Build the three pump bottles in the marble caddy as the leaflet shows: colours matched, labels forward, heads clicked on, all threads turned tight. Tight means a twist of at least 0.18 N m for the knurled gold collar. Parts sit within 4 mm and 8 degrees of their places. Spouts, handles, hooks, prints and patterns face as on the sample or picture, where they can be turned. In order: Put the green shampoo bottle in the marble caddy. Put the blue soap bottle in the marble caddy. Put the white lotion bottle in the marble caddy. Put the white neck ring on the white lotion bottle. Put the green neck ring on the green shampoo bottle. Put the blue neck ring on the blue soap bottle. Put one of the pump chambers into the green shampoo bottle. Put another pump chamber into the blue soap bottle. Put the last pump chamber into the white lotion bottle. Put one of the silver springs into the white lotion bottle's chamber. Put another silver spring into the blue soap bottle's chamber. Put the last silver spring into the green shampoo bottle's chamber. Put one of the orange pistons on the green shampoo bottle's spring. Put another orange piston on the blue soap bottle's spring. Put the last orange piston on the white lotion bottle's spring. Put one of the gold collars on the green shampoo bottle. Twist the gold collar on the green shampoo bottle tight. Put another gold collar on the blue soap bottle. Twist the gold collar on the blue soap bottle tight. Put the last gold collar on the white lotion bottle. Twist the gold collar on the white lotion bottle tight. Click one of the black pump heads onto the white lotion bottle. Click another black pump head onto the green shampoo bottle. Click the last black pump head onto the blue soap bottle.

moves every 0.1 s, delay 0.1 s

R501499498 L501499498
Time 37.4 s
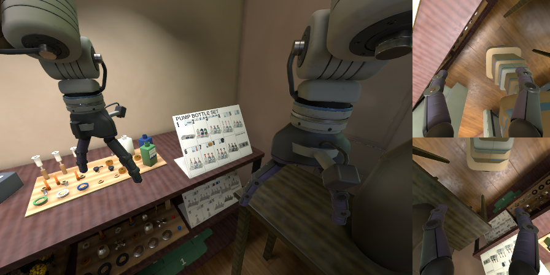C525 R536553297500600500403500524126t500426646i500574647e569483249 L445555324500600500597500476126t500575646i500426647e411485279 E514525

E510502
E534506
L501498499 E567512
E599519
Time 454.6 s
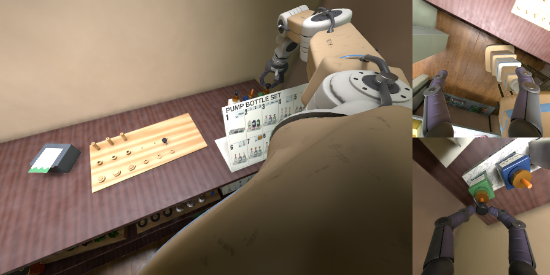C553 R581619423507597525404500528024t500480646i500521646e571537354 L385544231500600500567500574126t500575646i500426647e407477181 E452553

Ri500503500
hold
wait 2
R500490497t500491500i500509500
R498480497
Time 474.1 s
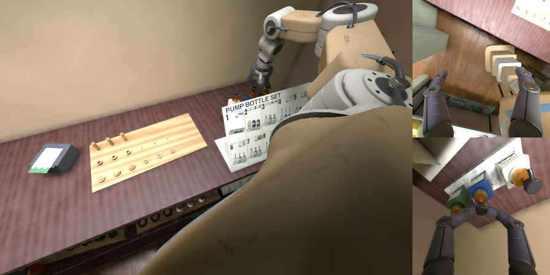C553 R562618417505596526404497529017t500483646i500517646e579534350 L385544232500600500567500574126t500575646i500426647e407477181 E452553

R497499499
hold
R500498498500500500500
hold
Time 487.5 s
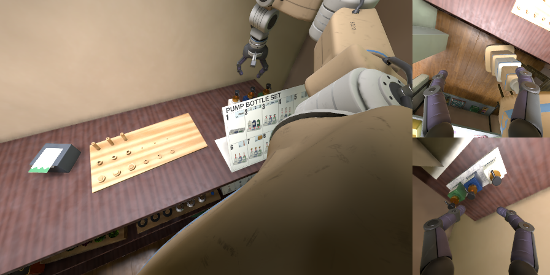C553 R550597413508596525405500530059t500462646i500538647e574526352 L385544231500600500567500574126t500575646i500426647e408477181 E452553

hold
hold
hold
hold
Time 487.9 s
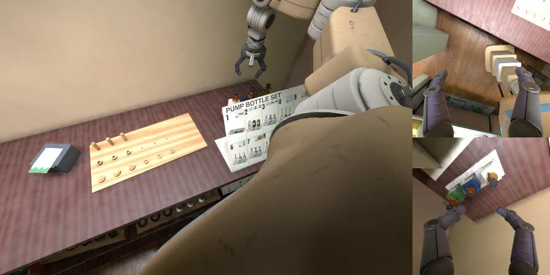C553 R549597412508597525405500530059t500462646i500538647e573526352 L385544231500600500567500574126t500575646i500426647e408477181 E452553

R500498498
hold
hold
hold
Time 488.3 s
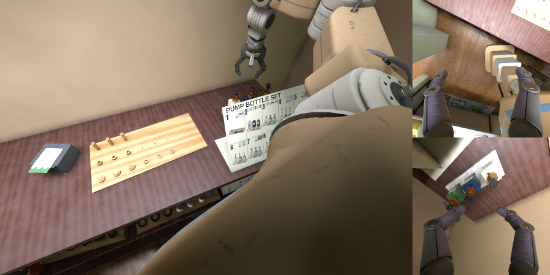C553 R549597412508597525405500530059t500462646i500538647e573526352 L385544231500600500567500574126t500575646i500426647e408477181 E452553

hold
hold
hold
hold
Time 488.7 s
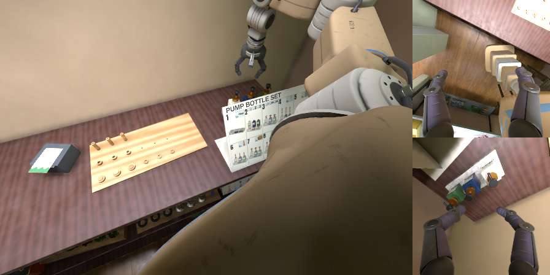C553 R549597412508597525405500530059t500462646i500538647e573526352 L385544231500600500567500574126t500575646i500426647e408477181 E452553

done
